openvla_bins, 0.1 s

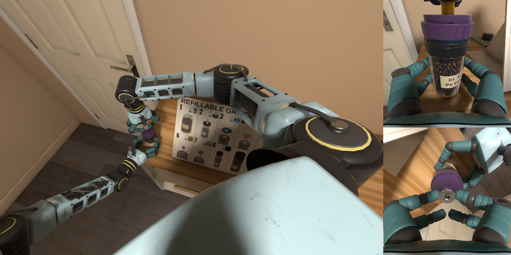R -200 -2 647, -3 51 86, -86 43 -28, 18, tips 19 -17 108, 19 17 109, -19 10 104, -19 -10 105. L -191 60 708, 44 -65 62, 90 37 -24, 49, tips 18 32 131, 19 -33 131, -19 -34 131, -19 33 131. Base. Head -35 57. Camera 1555, 0 -55 -84

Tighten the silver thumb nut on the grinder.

127 128 128 128 124 121 8 128 126 129 128 131 130 128 128 128 128 128 128 128 128 128 128 128 128 79 128 128 128 128 128 128 128 128 128 128 128 128 128 128 128 128 128
